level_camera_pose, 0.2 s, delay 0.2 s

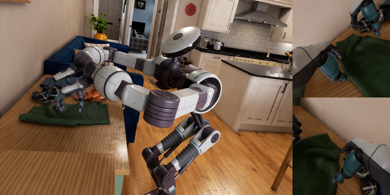R -441 520 1231, -2 100 -1, -95 -2 -30, 105, tips 22 -5 153, 30 120 154, 6 121 154. L -323 517 1050, 1 100 0, 100 -1 3, 69, tips 21 -13 154, 30 -103 155, 6 -103 154. Base. Camera 1436, 5 35 93, 99 -15 0
R390630558498600499405498470105t500500500i500500500m500500500 L419629513501600500600499503069t500500500i500500500m500500500 B500500500

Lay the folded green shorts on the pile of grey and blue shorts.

R403634566499600499404499472105 L417635515501600500600499506069
